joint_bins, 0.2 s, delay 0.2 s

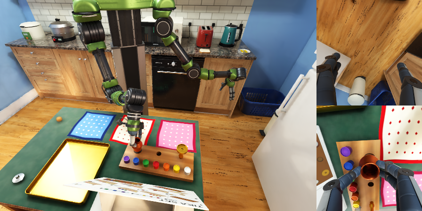R joints -17 22 102 -27 -93 -144, 603 -110 904, 0 -1 -100, -89 46 0, 31, tips 0 -24 144, 12 24 146, -12 24 146. L joints 65 31 64 -38 -110 -74, 253 740 772, 0 0 -100, -100 0 0, 126, tips 0 75 145, 12 -74 147, -12 -74 147. Torso joints 561. Base. Camera 1105 -160 1534, -74 25 -63, 32 95 0

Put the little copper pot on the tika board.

128 128 128 128 128 128 33 128 128 128 128 128 128 128 128 128 128 128 128 128 128 128 255 128 128 128 128 128 128 128 128 128 128 128 128 128
